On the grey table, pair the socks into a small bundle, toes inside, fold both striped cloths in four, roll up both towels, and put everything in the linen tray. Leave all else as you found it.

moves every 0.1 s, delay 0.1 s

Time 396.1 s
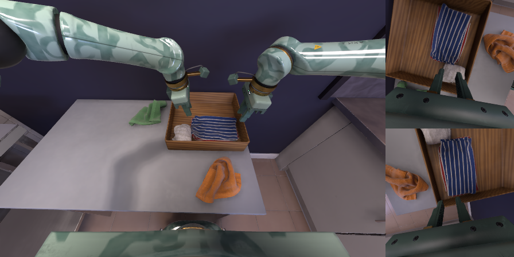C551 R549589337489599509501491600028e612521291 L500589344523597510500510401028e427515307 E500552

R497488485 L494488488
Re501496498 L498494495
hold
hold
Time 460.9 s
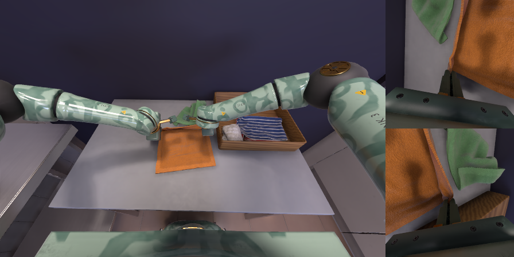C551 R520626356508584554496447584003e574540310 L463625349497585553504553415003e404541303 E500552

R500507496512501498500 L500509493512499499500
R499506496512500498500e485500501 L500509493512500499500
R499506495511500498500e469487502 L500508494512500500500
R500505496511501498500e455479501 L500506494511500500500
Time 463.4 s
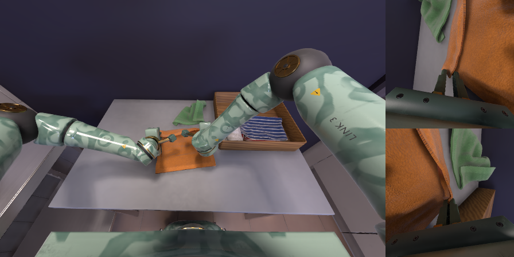C551 R519630353512565575494425566003e552534310 L463630345498566575506575434016e403556299 E500552

L499490490
L499488489
L499488490e496494498
L499490493498500500505e497490500
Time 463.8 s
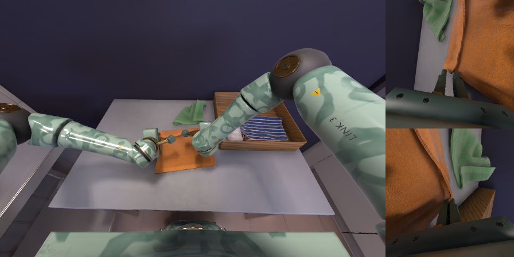C551 R519630353512565575494425566003e552534310 L463626341498566575506575434016e400555298 E500552

L500493498491500498500
L502495501485501496510
L504495504483501496500
L506495504482501496504
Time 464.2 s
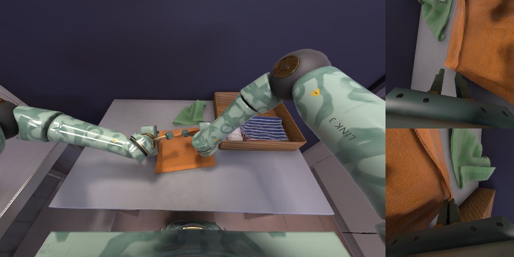C551 R519630353512565575494425566003e552534310 L463623340501574567508567426026e399549298 E500552

L507495505482501495500
L507496506482501495505
L508496508482500495500
L509496508482500496505
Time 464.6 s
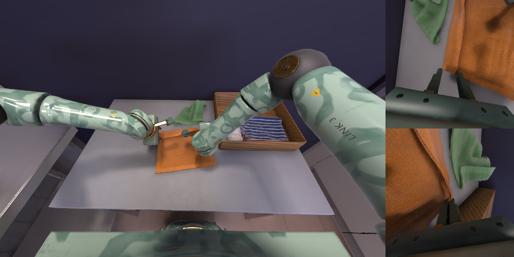C551 R519630353512565575494425566003e552534310 L465622342507589545510545411035e399541300 E500552

L509496508482501496500
L509497507482501495505
L509497508483501495500
L508498507483501496505
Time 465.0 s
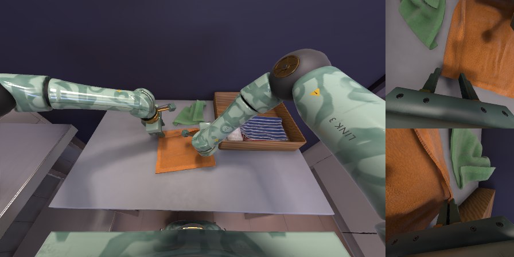C551 R519630353512565575494425566003e552534310 L469620346513597521511519403045e404537302 E500552

L508498506482501496500
L507498505482500495505
L506498504482500495500
L505498503485501496500e520508507
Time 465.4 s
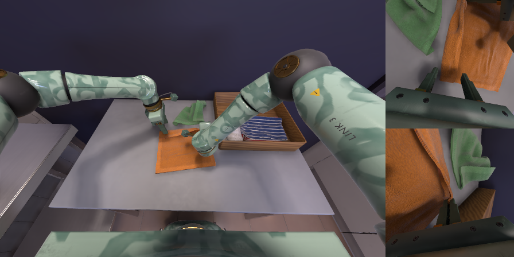C551 R519630353512565575494425566003e552534310 L472619349519598495510493401055e411541306 E500552

L504498501492501498500
hold
hold
hold
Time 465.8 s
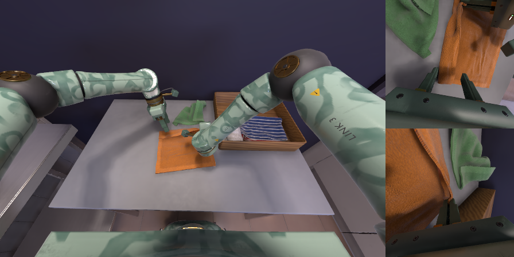C551 R519630353512565575494425566003e552534310 L474619350522596481509479403055e417543308 E500552

R500500500500500500510
R500499500500500500506
R500499499
hold
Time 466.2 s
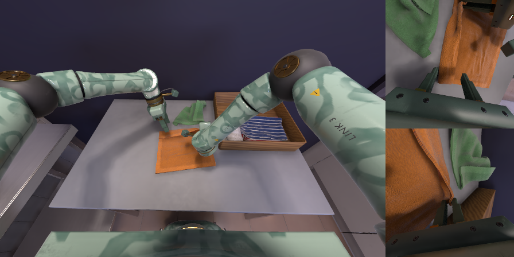C551 R519630353512565575494425566008e552534310 L474619350522596481509479403055e417543308 E500552

hold
hold
R500500500500500500508
hold
hold
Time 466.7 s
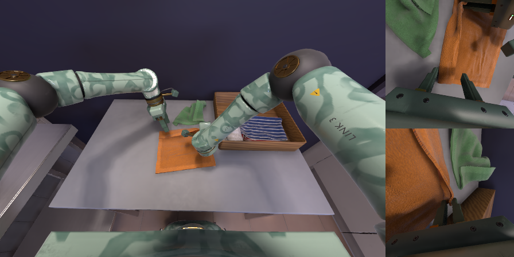C551 R519630354512565575494425566015e552534310 L474619350522596481509479403055e417543308 E500552

R500500499
R500499498
R500496495
R500493491
R500489488
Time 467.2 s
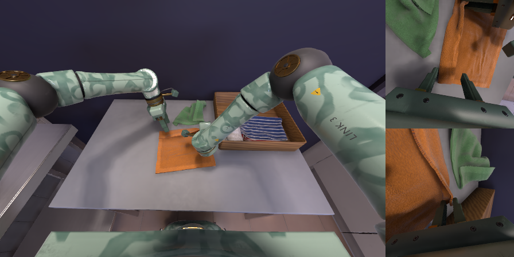C551 R519630353512565575494425566016e552533310 L474619350522596481509479403055e417543308 E500552

R500488487
R500488489
R499490492498500500505
R499492496491499501500
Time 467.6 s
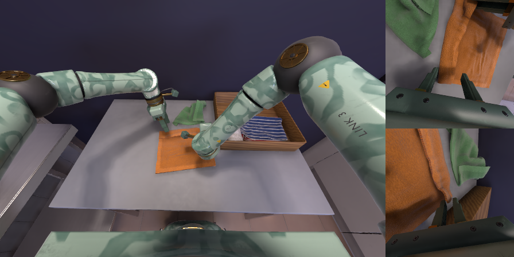C551 R519625348512565575494425566016e552529310 L474619350522596481509479403055e417543308 E500552

R499495499484499503508
R498496502482499503500e525489500
R497496503482498503505
R496495503482498503500e522499500
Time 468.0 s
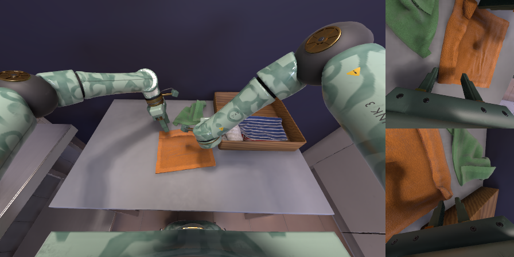C551 R518623347509578562495438579025e560524310 L474619350522596481509479403055e417543308 E500552

R496496503481499503505e525505500
R496497504481499503500e521512501
R496497504482498503505e516514501
R496497504482498503500e508512501
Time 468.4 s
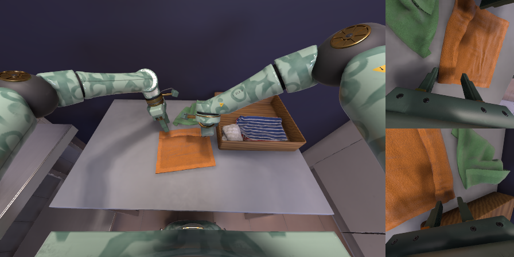C551 R517621349504592539495461592035e569526310 L474619350522596482509479403055e417543308 E500552

R495497504482498503505
R496497504482498503500
R496498504481498503505
R496498504481499503500
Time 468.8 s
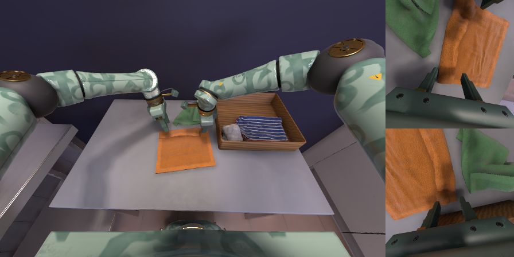C551 R515620351499599513494487599045e570531311 L474619350522596482509479403055e417543308 E500552

R496498503482498503504
R497497502483498503500
R497497502485498503500
R498498501492499502500
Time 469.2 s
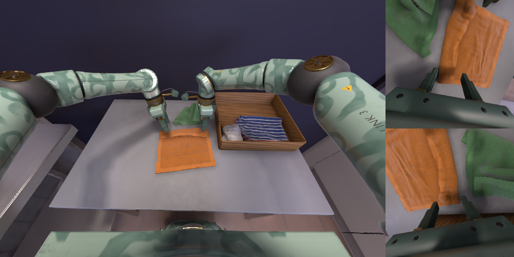C551 R514619353495599486492514599054e563538311 L474619350522596482509479403055e417543308 E500552

hold
R501500499500500500500
hold
hold
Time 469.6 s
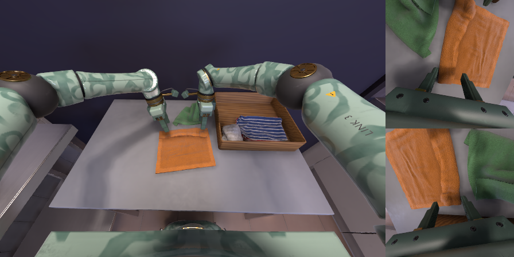C551 R513619353493597478491521597054e559541311 L474619350522596482509479403055e417543308 E500552

R498507501502500499497 L500506500501500500497
R497514502503500499500 L500513501503500500500
R495519503504499498500 L500519502504500500497
R495521504504499498497 L500522502504500500496
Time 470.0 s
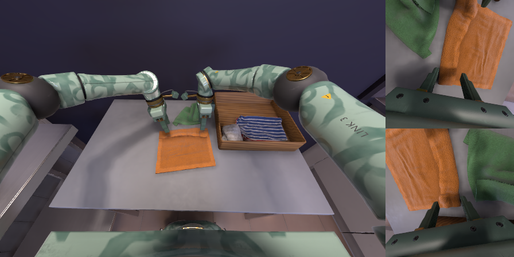C551 R513622353494598480491519598051e558543311 L474622350522596483509481402052e417544308 E500552

R495522503504500499500 L500521502504500500500
R495520503504500499497 L500520502504500501500
R496515503505500499500 L500515502504500501500
R497510501504500499494 L500510501503500500491
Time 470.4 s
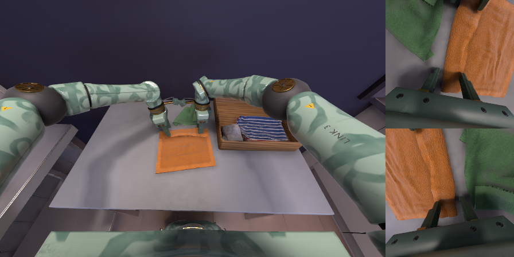C551 R511631355496599485491514599045e554549310 L474631351522597488509486401048e418549307 E500552

R499504500502500499500 L500504500
R500502499499500499493 L500502499499500500493
R500502499498500500500 L500502498498500500500
R500501498498500500492 L500502497497500500493
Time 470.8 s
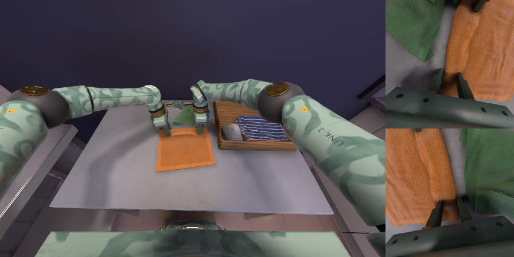C551 R510634355498599488491512599033e552550310 L474633352522597490509488401032e418551308 E500552

R500501497498500500500 L500502496497500500500
R501502496497500500494 L500502496497500500494
R501501496497500499500 L500502495
R501502496498500499493 L500502495498500500493
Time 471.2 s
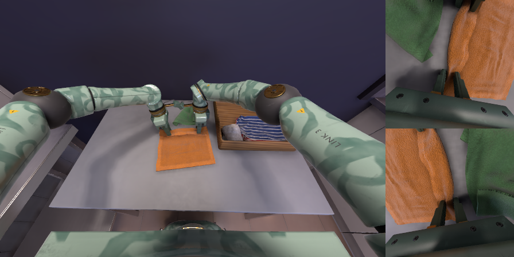C551 R510634354497599484491515598019e551551309 L474633351522597487509485402020e419551308 E500552

R501501496498500500500 L499502495497500500500
R501502496497500500494 L499503496497500500495
R502502496 L499503496497500500500
R501502497498500499500 L499503496497500500495
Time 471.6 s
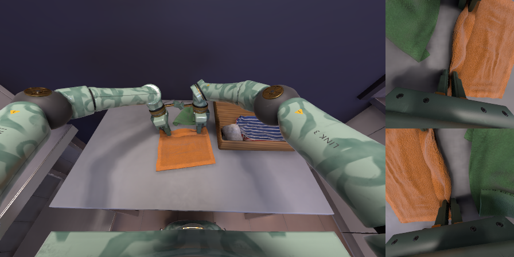C551 R510634353497598481491519598007e550552309 L474633350523596484509481402009e419552308 E500552

R501502498497499499500 L499503496497500500495
R501502498
R501502498498500500500 L499504498498500501500
L499504498
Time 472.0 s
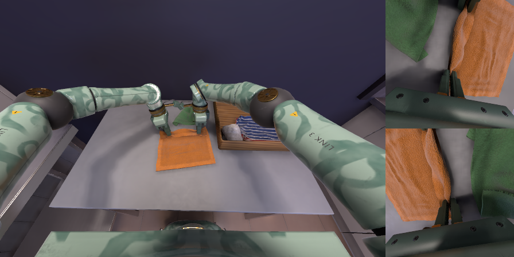C551 R510634352498598478490522597007e548552309 L474633349524595481509478403005e419552308 E500552

hold
hold
R502497499505500499500 L498499497505500501500e492491500
R502492497510500500500 L499494496510500502500
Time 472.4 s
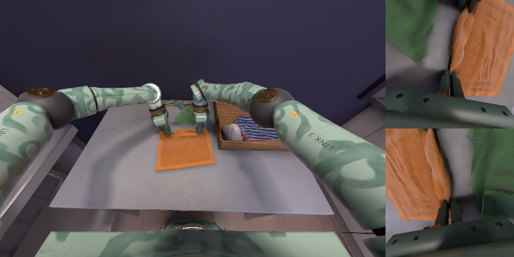C551 R510634352498597477491522597007e548553309 L474633349523595480509477403005e420552308 E500552

R502486496513500501500 L499488496512500502500
R501483496513500502500 L499484496513500502500
R500485495512500502500 L499485496513501501500
R501489495512500501500 L500489495513501501500
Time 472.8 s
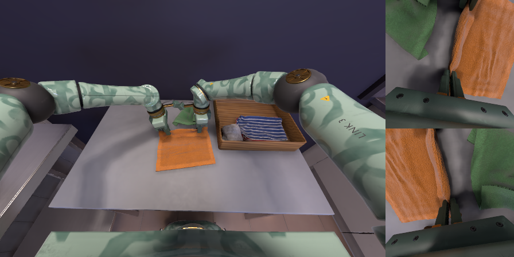C551 R510629351497600494491506599006e561542311 L474628347521598496510494401005e413545306 E500552

R502493494513500501500 L500493495513500502500
R501496493514500501500 L500497493514500502500
R501498491515500502500 L501498491515500502500
R502499490515500502500 L501498490515500502500
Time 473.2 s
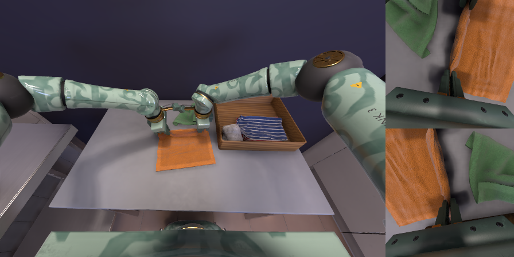C551 R511625349495599513491486599006e568534311 L474625345519597515509513401005e408539304 E500552

R502499490514500502500 L500498491515500502500
R501499491514500501500e506496499 L501499492515500501500
R501500492513501501500e504502500 L501501493514500501500
R500502494512501501500 L500502494512500501500
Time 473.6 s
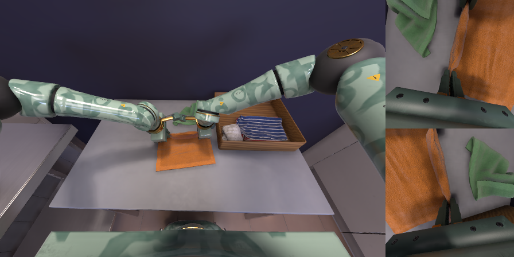C551 R511625345493594534491465593006e571530310 L475625341518592535508534406005e404539303 E500552

R501504495511500501500 L500504494511500502500
R501505495511500501500 L501505495511500502500
R501505495510500501500 L501506495511500501500e501514499
R500506495510500501500 L501505496511500501500
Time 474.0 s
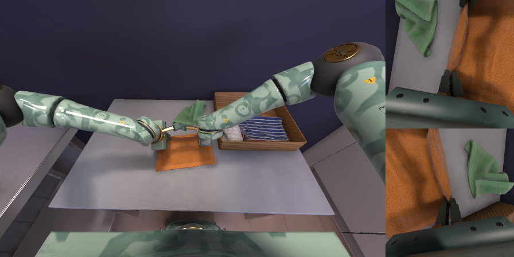C551 R511626343492587549492450586006e571532310 L475626339516585550508549413005e403545302 E500552

R499506495511500501500e482499501 L500504496511500501500
R500504496510500501500e451474498 L500504496510500501500
R502501499507500500500e452470496 L500502498507500501500
L499501499
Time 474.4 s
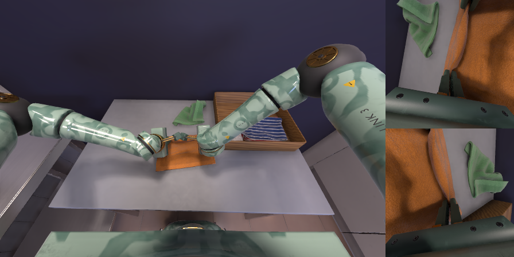C551 R511629340490578562493438578006e561530311 L475628337515577562507562422005e403551301 E500552

hold
hold
hold
R500499499500500500503e496497499 L500499499500500500510
